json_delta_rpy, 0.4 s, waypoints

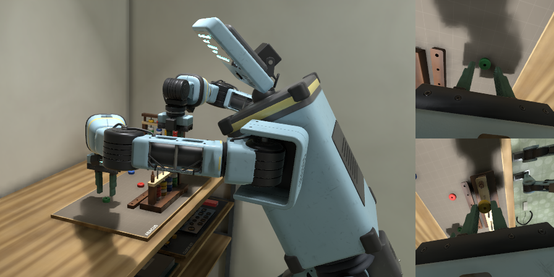R 441 -64 172, 0 0 -100, -100 1 0, 24. L 604 106 51, 0 0 -100, 100 -1 0, 38. Base. Camera -96 1140 573, 32 -91 -26, -94 -34 5

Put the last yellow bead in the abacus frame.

{"right": {"position": {"x": -0.7, "y": 0.8, "z": -1.6}, "rotation": {"roll": 0.1, "pitch": 0.1, "yaw": 0.0}, "grip": 0.00}, "left": {"position": {"x": 1.6, "y": 0.6, "z": -1.8}, "rotation": {"roll": 0.0, "pitch": -0.3, "yaw": 0.1}}, "base": {"forward": 0.0, "left": -0.2, "turn_left": 0.0}}
